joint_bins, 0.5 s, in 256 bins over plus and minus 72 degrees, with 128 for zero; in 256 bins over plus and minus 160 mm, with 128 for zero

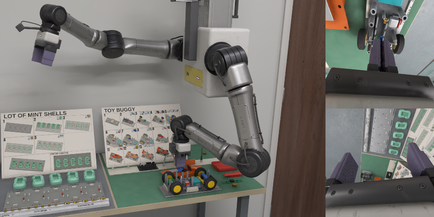R joints 92 -4 -55 43 58 -98 20, 703 21 1333, 29 11 -95, 34 -94 0, 94. L joints -12 23 -48 135 6 -109 -125, 174 105 898, 0 0 -100, -2 100 0, 4. Torso joints 486. Base. Camera 660 1393 1496, -29 -92 -25, -96 29 2

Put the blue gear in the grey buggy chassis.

128 128 128 128 128 128 128 255 127 131 129 128 129 131 128 1 128 128 128 128
